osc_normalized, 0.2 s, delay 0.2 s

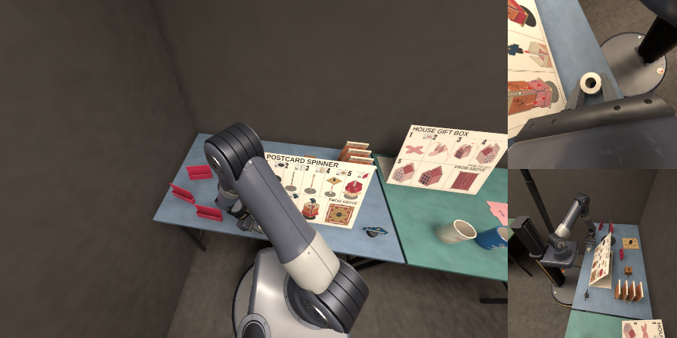R 269 172 21, -10 -65 -76, -99 16 0, 31. Base. Head 10 53. Camera 14 167 772, 60 10 -80, 17 -99 0

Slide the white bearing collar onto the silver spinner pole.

[0.037, 0.037, 0.165, -0.002, 0.001, 0.092, 1.00, 0.000, 0.000, 0.000, 0.000, 0.000]
